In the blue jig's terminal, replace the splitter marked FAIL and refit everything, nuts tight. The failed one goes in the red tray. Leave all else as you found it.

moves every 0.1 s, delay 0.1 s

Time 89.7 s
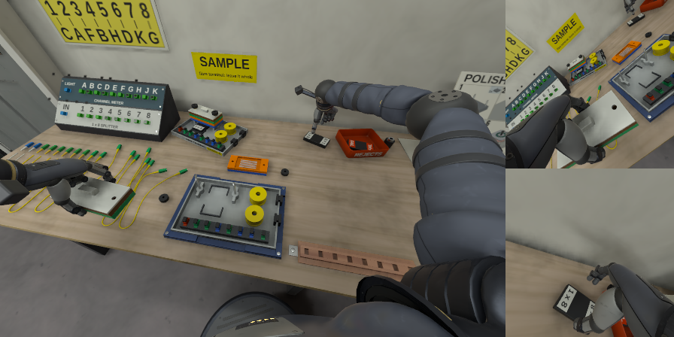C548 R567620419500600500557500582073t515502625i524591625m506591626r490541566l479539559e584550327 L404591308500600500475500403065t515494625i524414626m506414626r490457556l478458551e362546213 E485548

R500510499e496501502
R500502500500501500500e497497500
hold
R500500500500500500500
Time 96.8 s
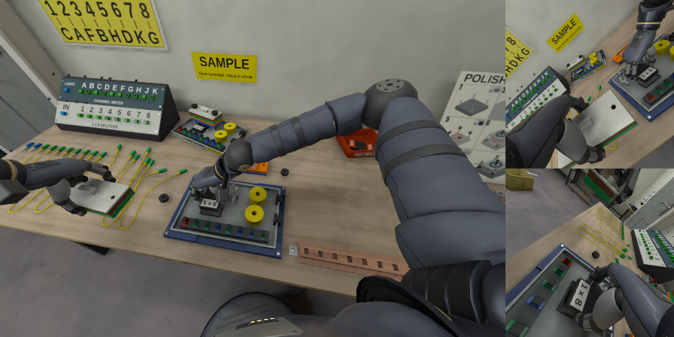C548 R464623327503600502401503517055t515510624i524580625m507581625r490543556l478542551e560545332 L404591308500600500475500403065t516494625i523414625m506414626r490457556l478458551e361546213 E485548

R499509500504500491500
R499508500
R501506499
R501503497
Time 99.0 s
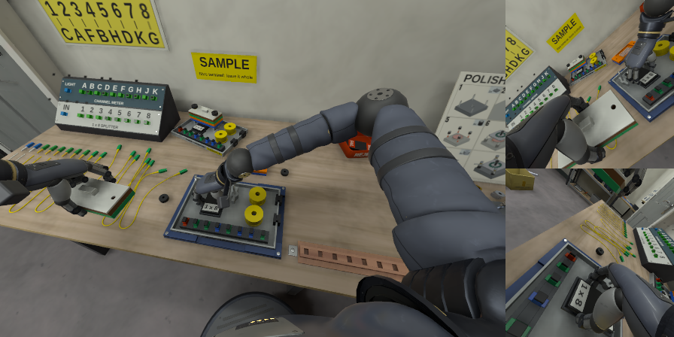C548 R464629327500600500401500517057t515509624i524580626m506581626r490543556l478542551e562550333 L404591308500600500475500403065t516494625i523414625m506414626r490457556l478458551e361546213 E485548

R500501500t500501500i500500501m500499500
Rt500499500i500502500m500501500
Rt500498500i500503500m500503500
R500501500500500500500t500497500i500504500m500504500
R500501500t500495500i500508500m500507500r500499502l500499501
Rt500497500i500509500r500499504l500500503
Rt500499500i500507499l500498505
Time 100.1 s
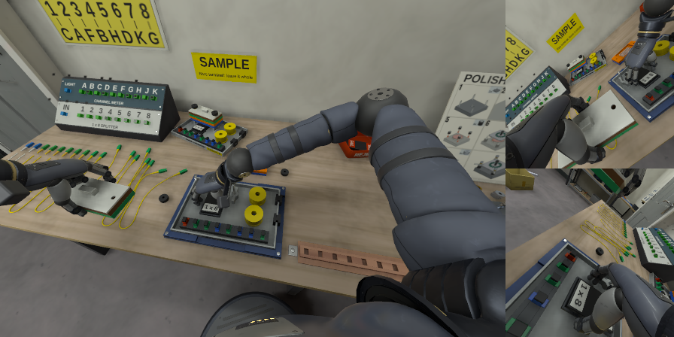C548 R464627327500600500401500517080t515499624i524596625m506594625r490541564l478539557e562547332 L404591308500600500475500403065t516494625i523414625m506414626r490457556l478458551e361546213 E485548

R500472499r500500502e503479497
R500471499
R501471501500501500500
R506477508500506500500
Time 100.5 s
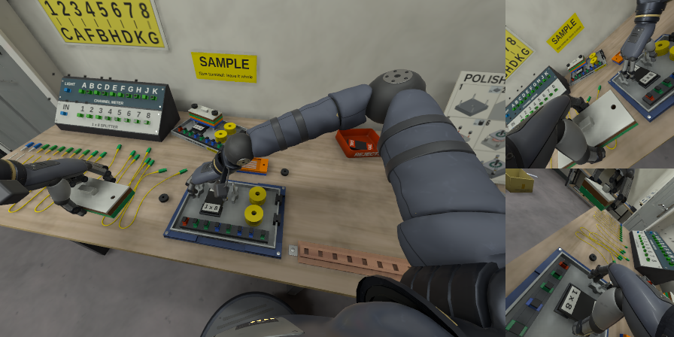C548 R464615327500600500401500517085t515497624i524597625m506597625r490540566l479539559e564539331 L404591308500600500475500403065t516494625i523414625m506414626r490457556l478458551e362546213 E485548

R511483517500512500500
R516490525500516500500
R518496529500518500500e514496496
R520500533500519500500e515497496
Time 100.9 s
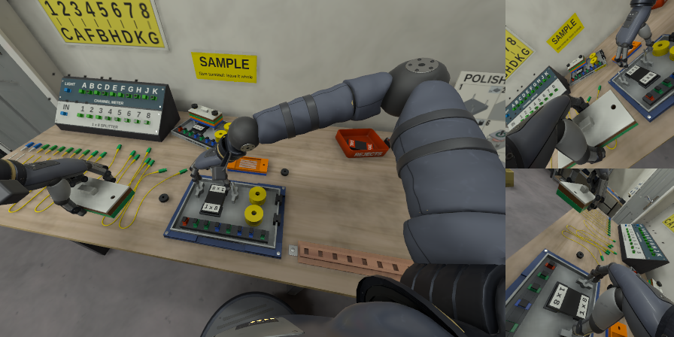C548 R469608335500600500406500535085t515497624i524597625m506597625r490540566l479539559e570536329 L404591308500600500475500403065t516494625i523414625m506414626r490457556l478458551e361546213 E485548

R521500535500518500500
R522501535500518500500
R523501535500518500500
R523501535500518499500
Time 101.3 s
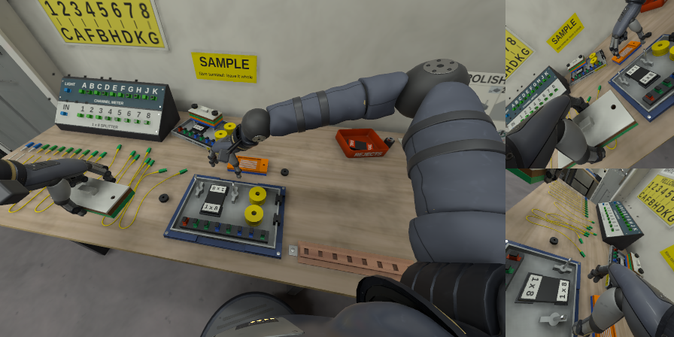C548 R478608350499600500420500560085t515497624i524597625m506597625r490540566l479539559e576537328 L404591308500600500475500403065t516494625i523414625m506414626r490457556l478458551e361546213 E485548

R522500535500518499500
R520502533500518500500e503500499
R519505531501518500500
R516512526501518500500
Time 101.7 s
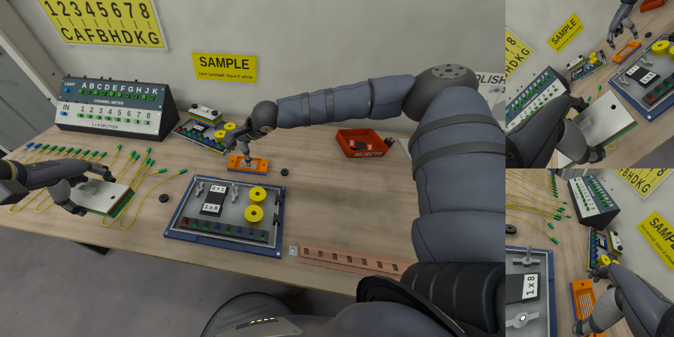C548 R488609365500600499439500580085t515497624i524597625m506597625r490540566l479539559e578538327 L404591308500600500475500403065t516494625i523414625m506414626r490457556l478458551e361546213 E485548

R512522520500518500500 Lt500483499i500508500
R507528512500517500500
R504528507501516499500
R502522503501513499500e488511505
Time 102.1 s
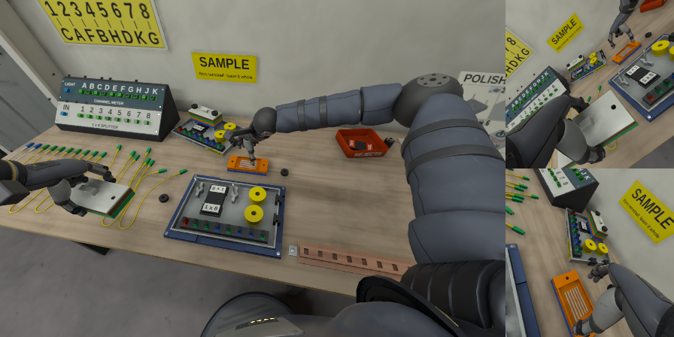C548 R492619373500600500463500593085t515497624i524597625m506597625r490540566l479539559e575545330 L404591308500600500475500403065t515494625i524414625m506414626r490457556l478458551e361546213 E485548

R501515500500512500500e488506504
R500508499500527500500e478505506
R500502500500541500500e467506508
R499500500501530500500
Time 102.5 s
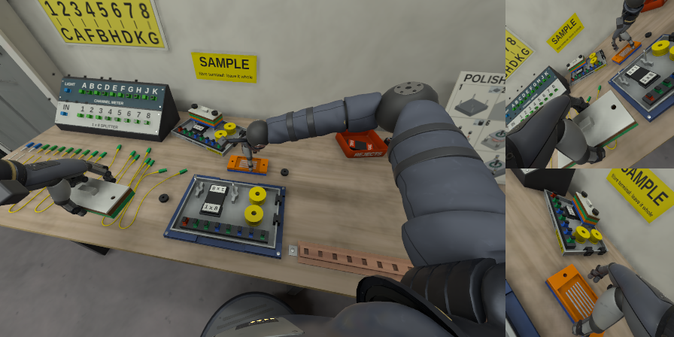C548 R492625374500600500496500600085t515497624i524597625m506597625r490540566l479539559e565547332 L404591308500600500475500403065t515494625i524414625m506414626r490457556l478458551e361546213 E485548

hold
R501500499500502500500
hold
hold
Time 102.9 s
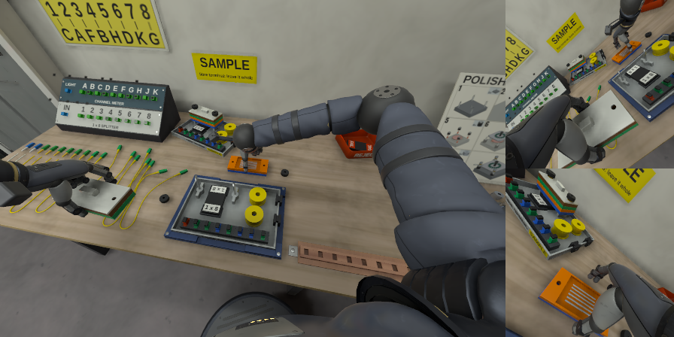C548 R492626374499600501515500599085t515497624i524597625m506597625r490540566l479539559e563549332 L404592308500600500475500403065t515494625i524414625m506414626r490457556l478458551e361546213 E485548

hold
hold
hold
hold
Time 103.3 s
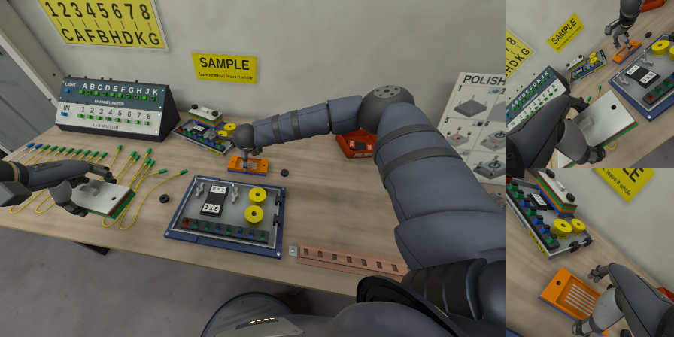C548 R492626374500600500514500599085t515497624i524597625m506597625r490540566l479539559e564549332 L405592308500600500475500403065t515494625i524414625m506414626r490457556l478458551e362546213 E485548

R500507500t500505500i500494500m500494500
R499514500
R499517500t500505500i500494500m500494500
R500514500500500500500t500505500i500494500m500495500
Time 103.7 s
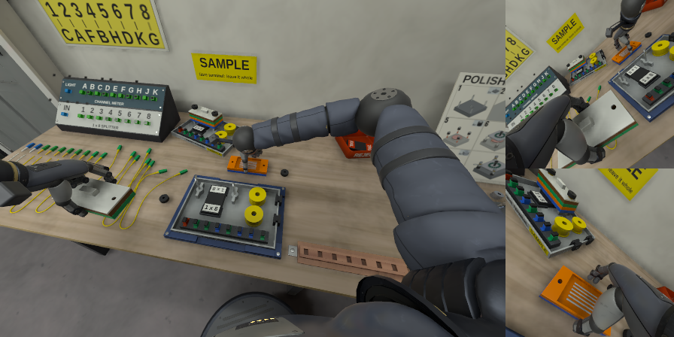C548 R492629374500600500514500599075t515501624i524591625m506591625r490540566l479539559e562552333 L404592308500600500475500403065t515494625i524414625m506414626r490457556l478458551e361546213 E485548

R500510499t500505500i500494500m500495500
R500504500t500505500i500494500m500495500
Rt501500500i500499500m500495500
Rt501505500i500497500m500499500
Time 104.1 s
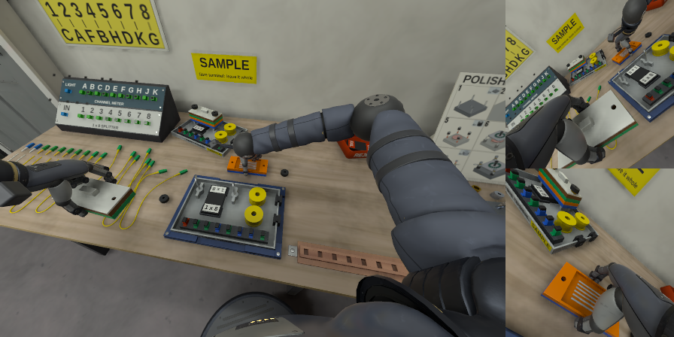C548 R492633374500600500514500599067t515504624i524586625m506587625r490540566l479539559e562553333 L404592308500600500475500403065t515494625i524414625m506414626r490457556l478458551e361546213 E485548

Rt501513500i499495500m500497500r500500497l500501498
Rt500520499i499491500m500494499l501500497
Rm500492499r500500497l501500497
Rt500519499i500489500m500490499r500500497l501501498
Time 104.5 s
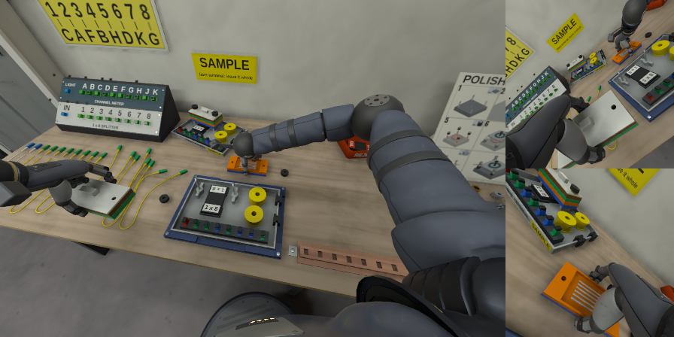C548 R492633374500600500514500599065t515506624i524586625m506586625r490540564l479539557e562553333 L404592308500600500475500403065t515494625i524414625m506414626r490457556l478458551e361546213 E485548

Rt501519499r500500497l500500498
Rr500500497l500500498
Rm500491499r500500497l500500498
R500501500
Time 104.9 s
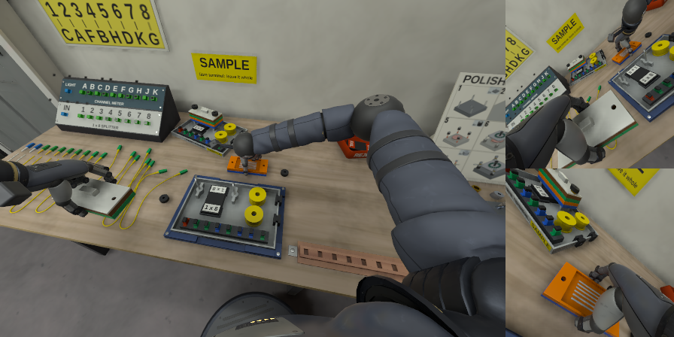C548 R492633374500600500514500599065t515506624i524586625m506586625r490540560l479539554e562553333 L404592308500600500475500403065t515494625i524414625m506414626r490457556l478458551e361546213 E485548

Rr500501497l500501498
hold
R500499500
R500490500e499492500
R500479500r499501499l500501499e502485499
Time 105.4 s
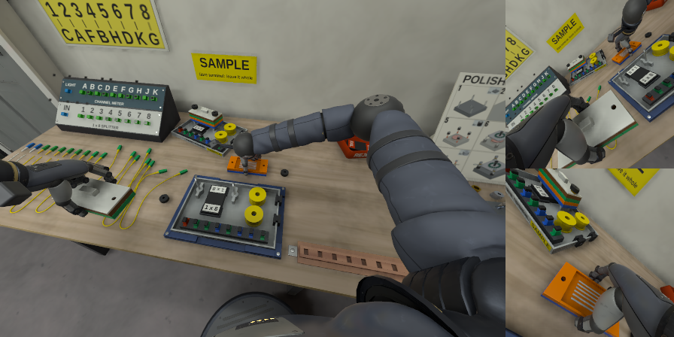C548 R492633373500600500514500599065t515506624i524586625m507586625r490541557l479540552e562552333 L404592308500600500475500403065t515494625i524414625m506414626r490457556l478458551e361546213 E485548

R500468500e505481498
R501462499e507480497
R500459500t502520499r500501499e505480497
R498462498e502481497
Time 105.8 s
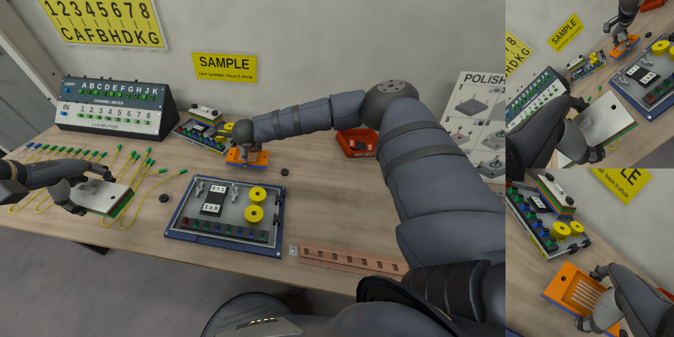C548 R492617374500600500514500599065t515506624i524586625m507586625r490542556l478541551e565543332 L404591308500600500475500403065t515494625i524414625m506414626r490457556l478458551e361546213 E485548

R490470487e496483498
R481480474e486489500
R474490465500501500500e478492501
R471498461
